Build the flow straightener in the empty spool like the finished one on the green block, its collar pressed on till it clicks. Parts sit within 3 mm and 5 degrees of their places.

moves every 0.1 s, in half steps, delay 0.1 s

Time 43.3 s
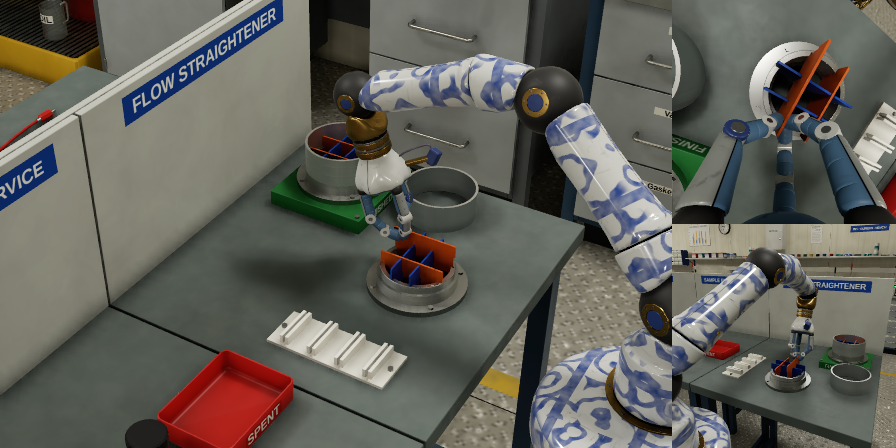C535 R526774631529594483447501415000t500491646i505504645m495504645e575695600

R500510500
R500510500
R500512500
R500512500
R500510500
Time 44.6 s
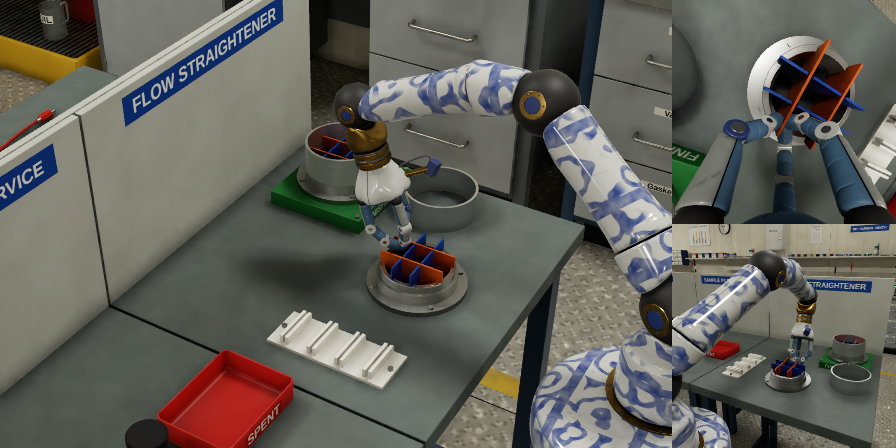C535 R526778631529594483447501415000t500491646i505504646m495504646e574696601

R500500498t500499500i501501500m499501500
Rt500499499i501501499m499501499
Rt500499499i502501499m499501499
Rt500496499i504502500m496502500
Rt500496500i505502501m496501501
R500496500m496501501
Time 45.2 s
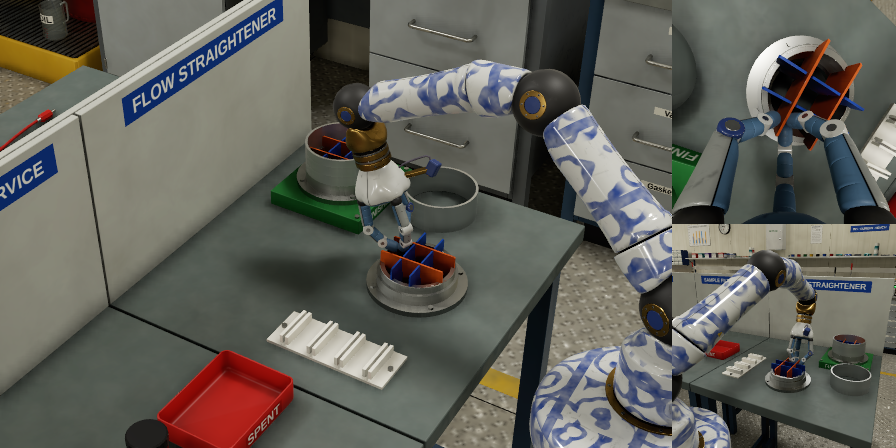C535 R526778631529594483447501415009t500486646i509507646m491507646e574696601

R500486500t500493500i508503500m492504500
R500474502t500488500i511506500m488506500
R504460510t500484500i515508500m485508500
R511454522502500502500t500483500i516509500m484509500
R524466549504500508500t500483500i517509500m483509500
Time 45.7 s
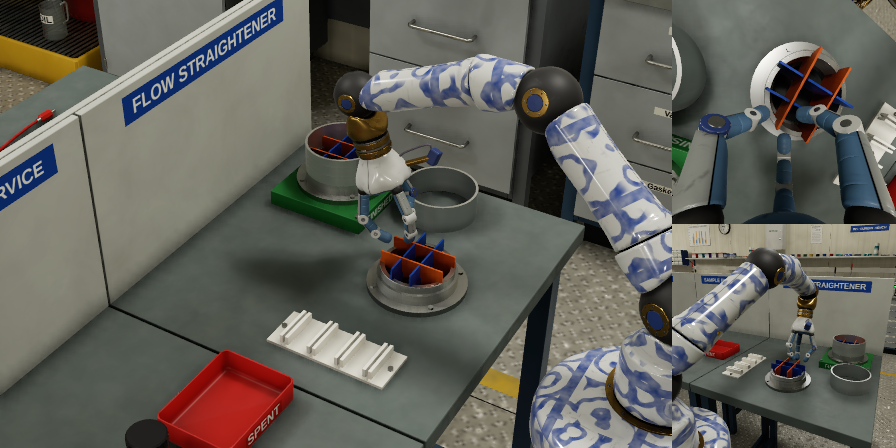C535 R527772632529594483447501415040t500470647i523514646m477514646e575695600

R535482572509500516500t500483500i517509500m483510500
R544494588511500520500t500483500i516509500m483510500
R546498592513500521500t500482500i516510500m484510500
R546498594513500521500t500482500i516510500m484509500e557494525
R546500594513500523500t500482500i516510500m484509500
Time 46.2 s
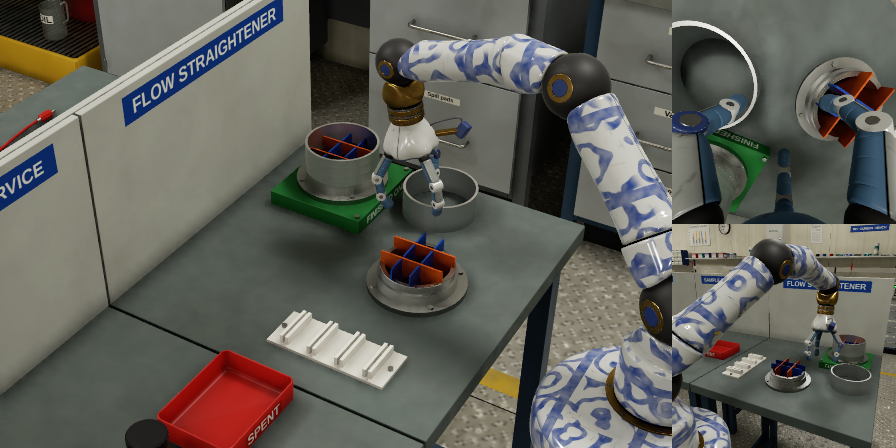C535 R537769653514599492447501415096t500443647i548528647m452528647e585691603

R544502590511500522500t500483500i516509500m484509500
R542504582511500518500t500485500i515509500m485509500
R531514565509500512500t500490500
R520524541
R509522520i501500500
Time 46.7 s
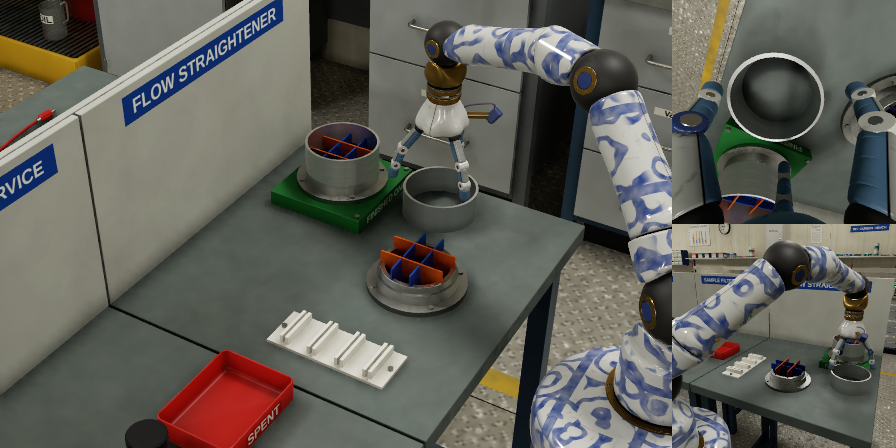C535 R547771673500600500447500415142t500419647i571541647m429541647e596693610

R502512506
R500506500
hold
hold
hold
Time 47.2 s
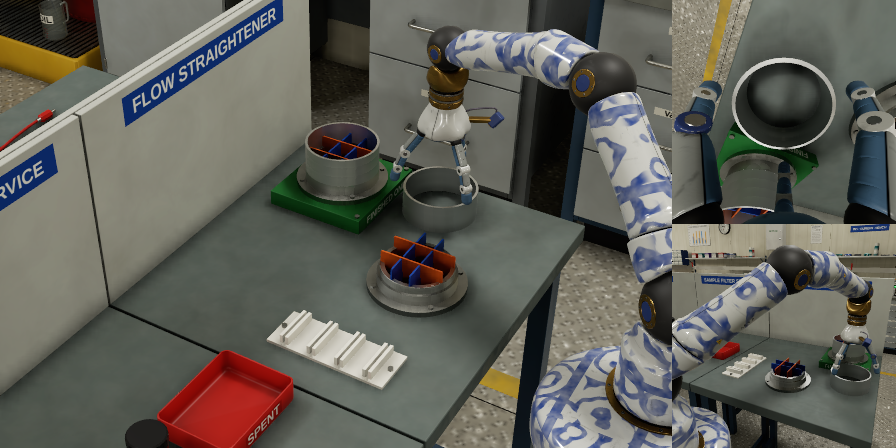C535 R547773675500600500447500415142t500418647i571541647m429541647e596695611

hold
R500508500
R500518500
R500530500
R500536500
R500530500
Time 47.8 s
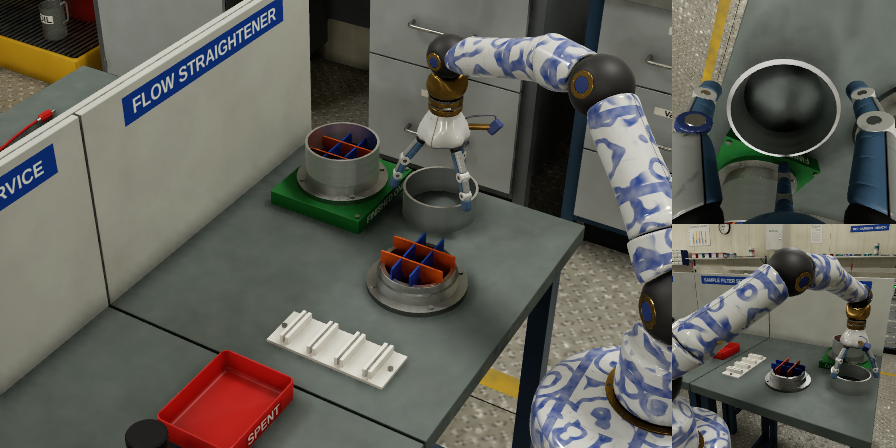C535 R547778675500600500447500415142t500418647i571541647m429541647e596696612

R500520498
R500510498
R500504500
hold
hold
Rt500503500i498499500m502498500
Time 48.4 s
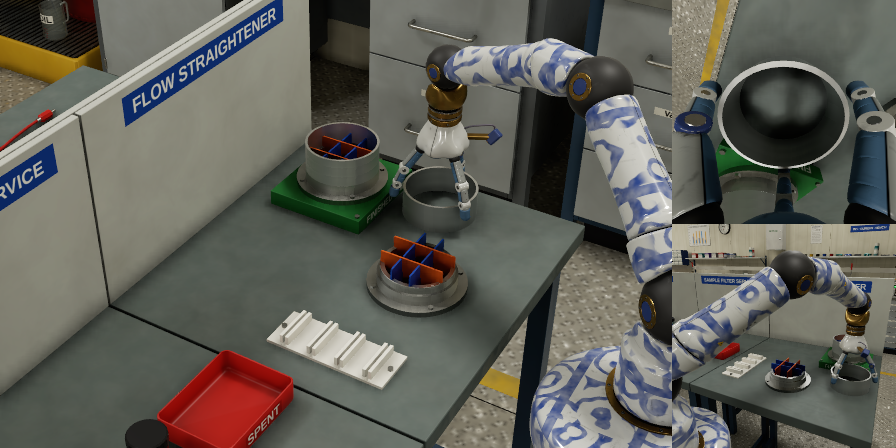C535 R547782675500600501447500415142t500420647i569540647m431540647e596698613

Rt500505500i496498500m504497500
Ri496498500
Rt500504500i497498500m503498500
Rt500503500i497498500m504498500
Rt500503500i497498500
Rt500498500i501500500m503498500
Rt500508502i489493503m511494503
Rt500531503i460477501m539478501
Rt500552498i435463488m563464487
R500498500t500558494i429459480m570460479
R500486500
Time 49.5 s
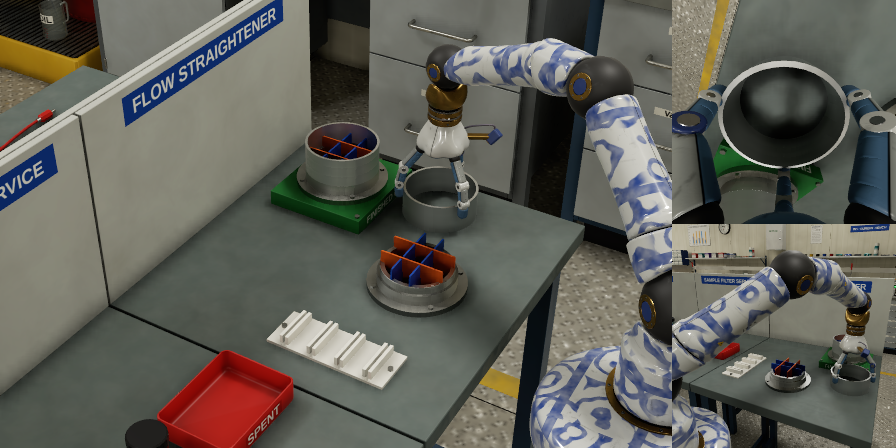C535 R547782675500600501447500415129t500427647i563537647m438536648e596698613

R500470500
R500442500t500555494i430456479m570459478
R500418496i430456480
R495416478
R488430457
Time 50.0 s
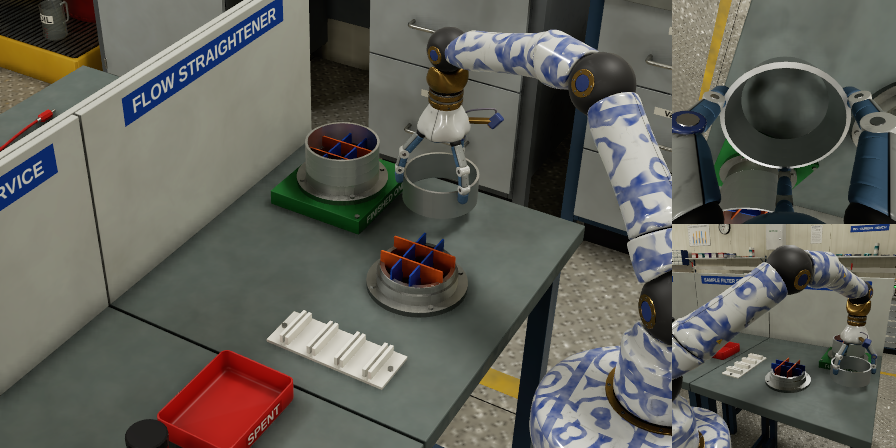C535 R547771674500600501447500415128t500429648i563539647m439536648e596694611

R481456429
R478476407
R477488395
R475494393
R473498395498500498500
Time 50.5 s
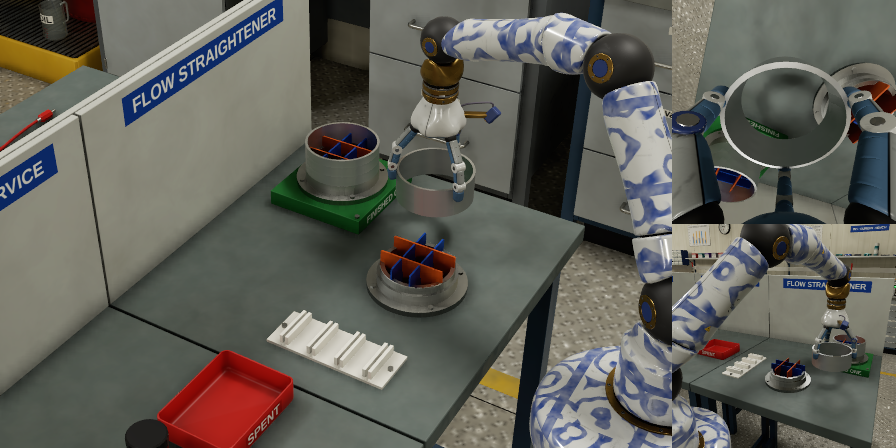C535 R542761655500600501447501415128t500429648i563539647m439537648e598681598

R473498395
R475498399
R478498405
R480502421
R485504443
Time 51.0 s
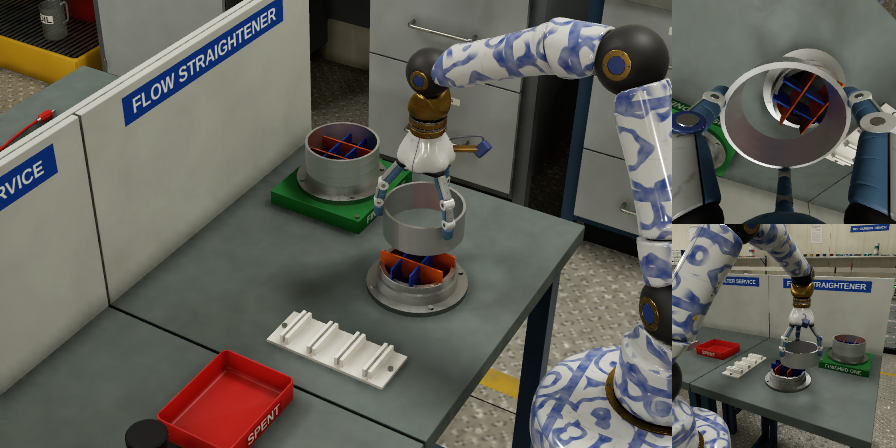C535 R535761629500600501446501416128t500429648i563539647m439537648e598671585

R493506470i431455480m570459478
R497506488
hold
hold
hold
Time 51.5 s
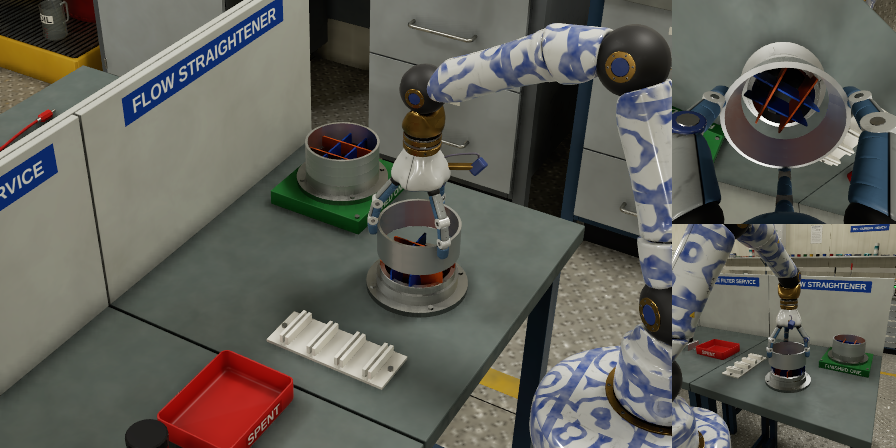C535 R533763621500600500447500416128t500429648i563539647m439537648e597670582

hold
R500500500
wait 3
R502500502
R502502504500500502500
R504506504
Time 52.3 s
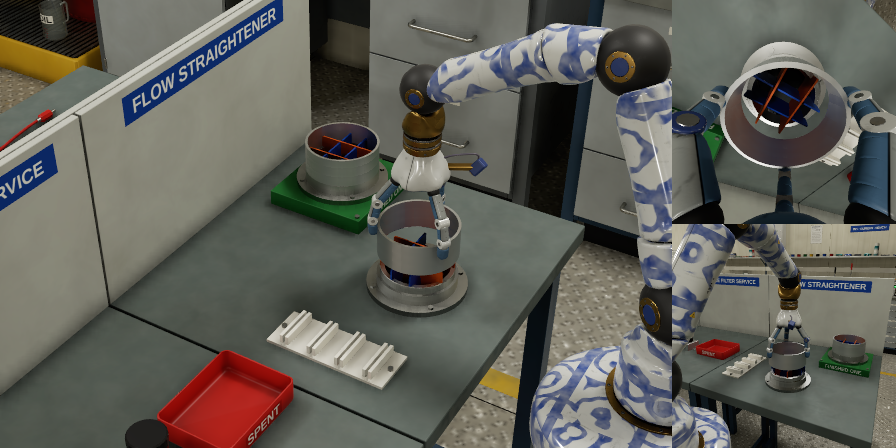C535 R533763621500600500447500415128t500429648i563539647m439537648e597670582

R502508502
R500510500
R500510500
R500510500
R500510498
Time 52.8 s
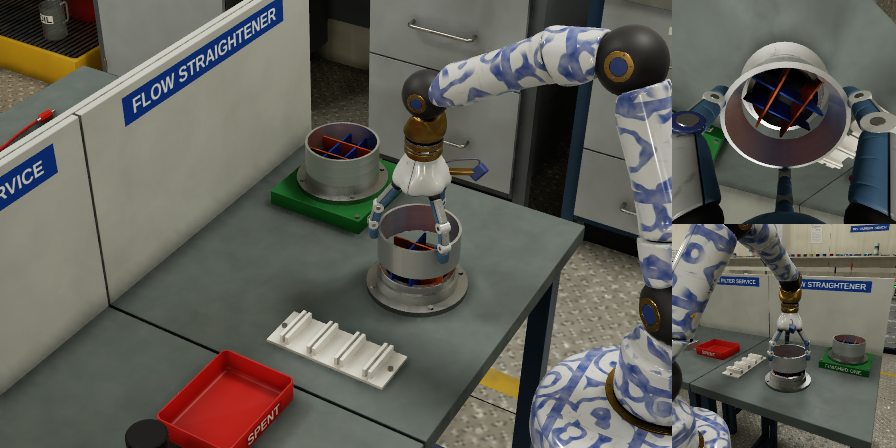C535 R533766622499600500447500415128t500429648i563539647m439537648e597670583

R500510498
R502510500
R502508500i431454480m570460478
R500508500
R500510500
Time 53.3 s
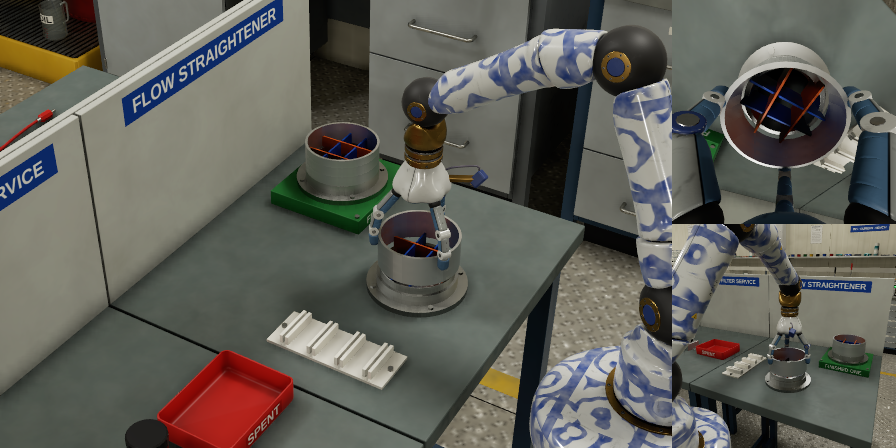C535 R533769621499600500447500415128t500429648i563538647m439537648e596671584

R500510500
R500510500
R500510500
R500510500
R502510500
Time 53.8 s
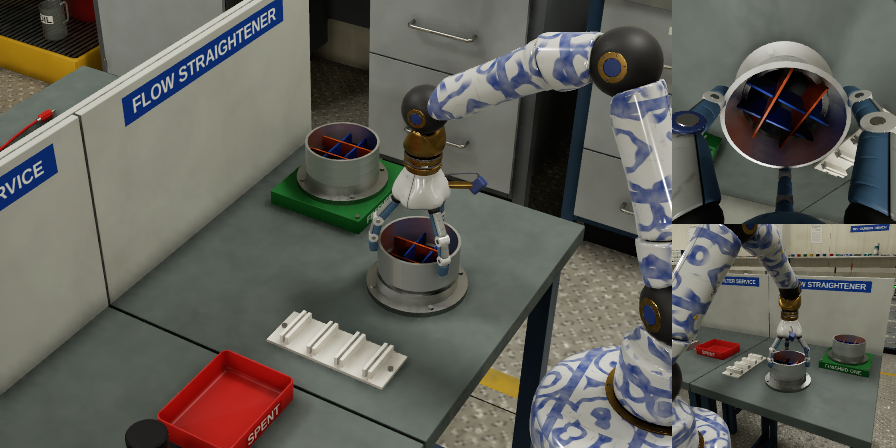C535 R533772621499600500447500416128t500429648i563538647m439537648e596672585

R502508500
R500504500
hold
hold
R502508500
R502518500
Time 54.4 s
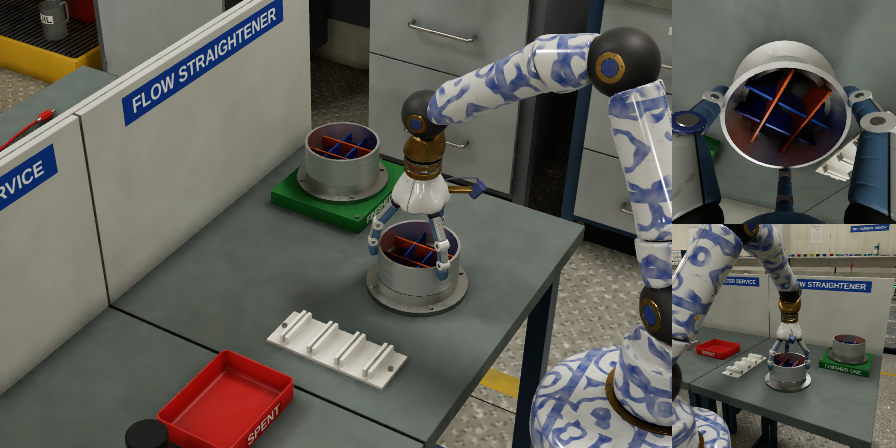C535 R533774622499600500447500416128t500429648i563538647m439537648e595672586

R500524500500500500500
R500532500t500555494i430457480m568458479
R502532498
hold
R502522498
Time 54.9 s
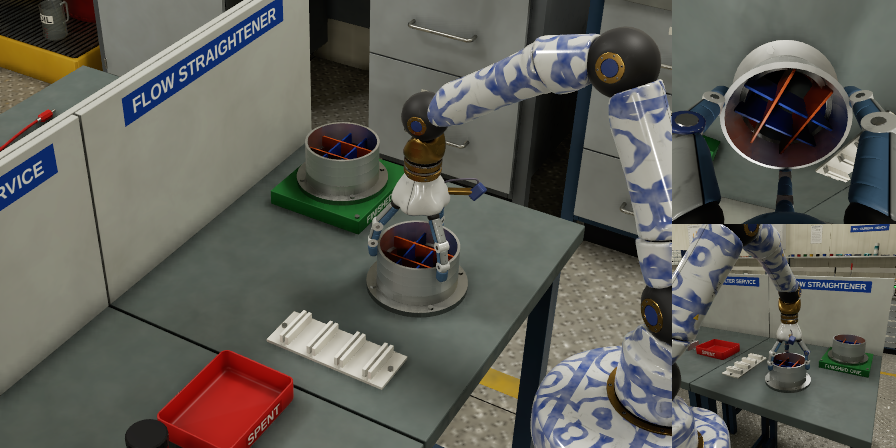C535 R533775622499600501447500415128t500429647i563539647m439537647e595673586

R502512500
R502502500
R502496498
R502494498
hold
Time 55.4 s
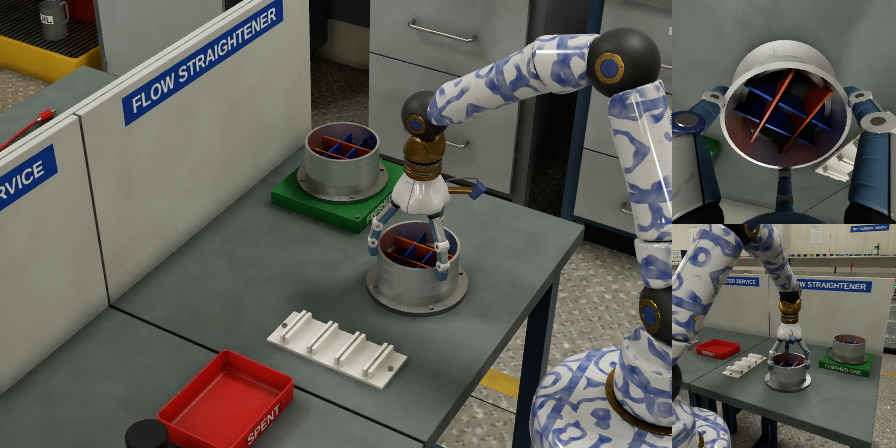C535 R533775622499600500447499415128t500429647i563539647m439537648e595673586

hold
R502498500t500529502i461476501m538478500e504500506
R502500500t500501500i500500501m500500501
Rt500499500i501500500m499500500
Rt500498500i501500500m499500500
R500498498t500498500i501500500m499500500
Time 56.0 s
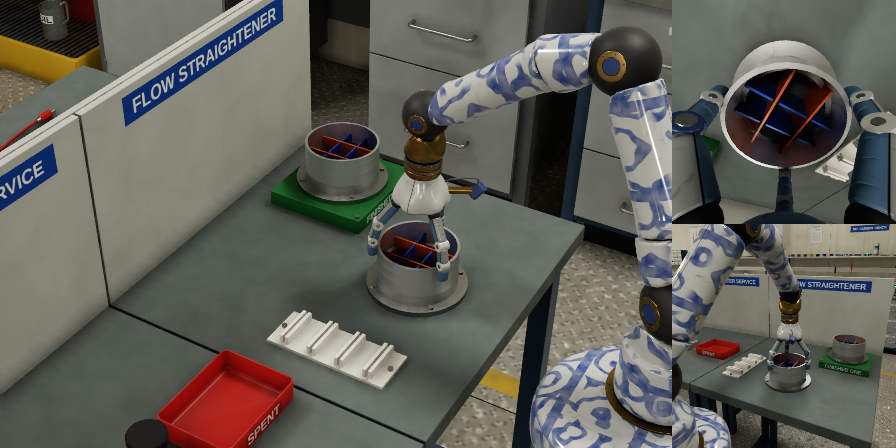C535 R533775622499600500447500415133t500427647i565541647m437538647e596673586

R500496500t500498500i502500501
R500492500t500491499i504501500m495502500
R500484500t500492500i504501500m494502500
R500470500t500495500i503500500
R500456500
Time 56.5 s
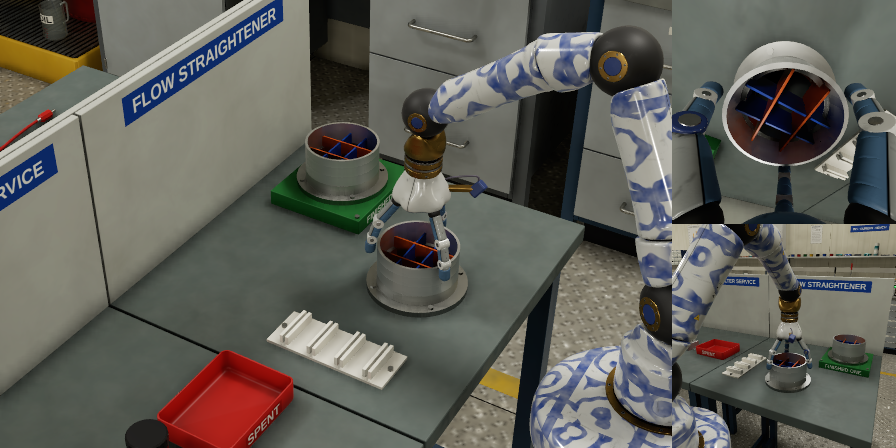C535 R533773621499600501447500415142t500418646i569542647m431540647e596672586

R500442500t500501500i501499500
R500432502
R502432500
R500442500
R500458500
